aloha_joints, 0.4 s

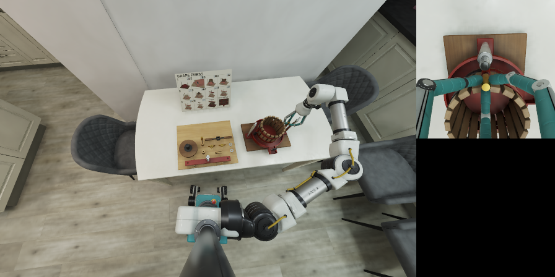R joints 112 62 -103 59 -85 95 18, 612 -526 947, 0 0 -100, -92 38 0, 10, tips 0 -11 199, 10 6 199, -10 6 199. Torso joints 271. Base. Camera 128 -9 1771, 39 2 -92, 4 -100 -1
[1.958, 1.085, -1.799, 1.022, -1.478, 1.655, 0.319, 0.06, 0.000, -0.011, 0.199, 0.010, 0.006, 0.199, -0.010, 0.006, 0.199, 0.271, 0.000, 0.000, 0.000]

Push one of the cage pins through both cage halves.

[1.951, 1.086, -1.798, 1.021, -1.477, 1.648, 0.318, 0.07, 0.000, -0.012, 0.199, 0.012, 0.006, 0.199, -0.012, 0.006, 0.199, 0.271, 0.000, 0.000, 0.000]
